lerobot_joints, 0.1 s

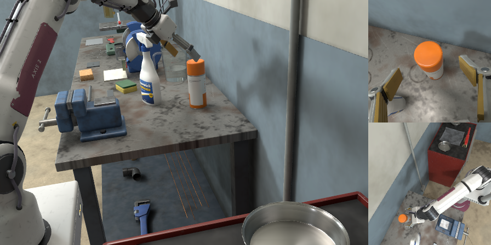R joints -56 40 67 -28 39 -136, 526 594 208, 58 31 -75, 48 -88 0, 106. Camera 283 -650 521, 16 90 -41, 98 -21 -8
{"j1.pos": -55.7, "j2.pos": 39.6, "j3.pos": 66.8, "j4.pos": -28.5, "j5.pos": 39.3, "j6.pos": -136.0, "grip.pos": 74}

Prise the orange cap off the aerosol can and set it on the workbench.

{"j1.pos": -55.2, "j2.pos": 42.7, "j3.pos": 65.1, "j4.pos": -28.9, "j5.pos": 37.8, "j6.pos": -135.5, "grip.pos": 74}
